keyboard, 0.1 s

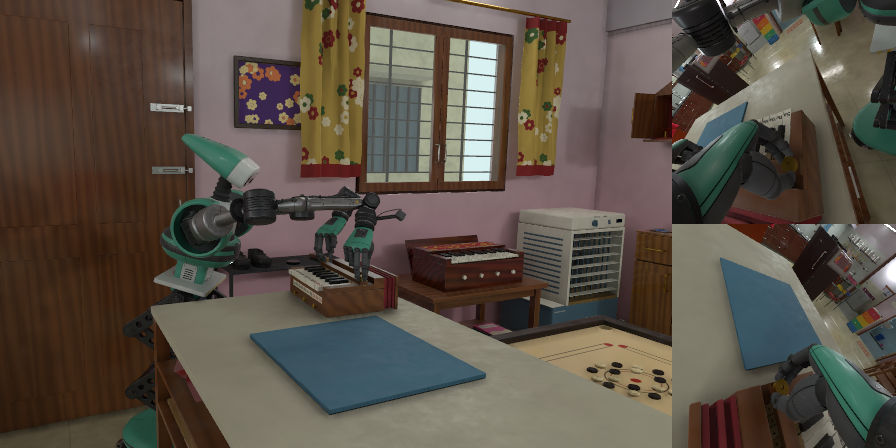R 84 352 1512, 0 100 0, -31 0 -95, 17, tips 17 31 125, 24 62 125, 7 64 126, -10 42 56, -22 42 51. L -29 349 1757, 1 100 0, 64 0 77, 17, tips 14 -29 124, 23 -62 126, 6 -60 125, -10 -42 56, -22 -42 51. Base. Camera 466, 0 13 99, 100 -2 0

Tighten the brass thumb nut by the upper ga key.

R> x15 L> x15
